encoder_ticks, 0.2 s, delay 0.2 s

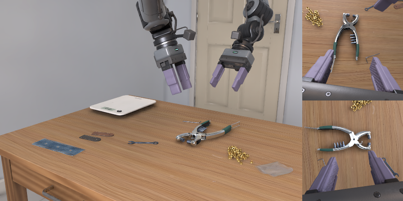R joints 37 27 -124 113 10 -83 -67, 167 -69 148, 37 -2 -93, -6 -100 0, 60. L joints 50 42 -113 95 -23 6 -158, 254 81 136, -21 -63 -75, -95 31 0, 72. Torso joints 646. Base. Camera 525 -923 366, -46 85 -27, 88 47 -1
2467,2354,639,3333,2158,1098,1289,60,2618,2521,765,3129,1788,2111,254,72,646,0,0,2048

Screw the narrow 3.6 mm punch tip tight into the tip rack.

done
